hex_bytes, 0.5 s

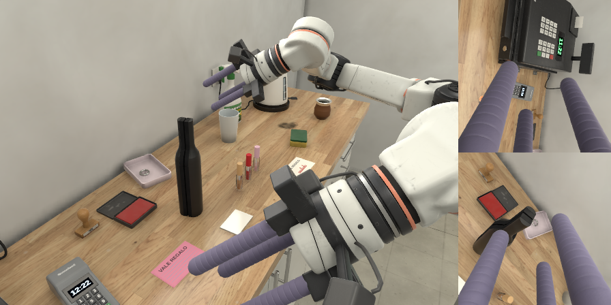R -32 305 767, -80 55 22, -53 -83 15, 52. L -8 289 224, -83 56 -6, -56 -83 -4, 52. Camera 680, 0 52 86, 100 0 0

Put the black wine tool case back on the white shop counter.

done
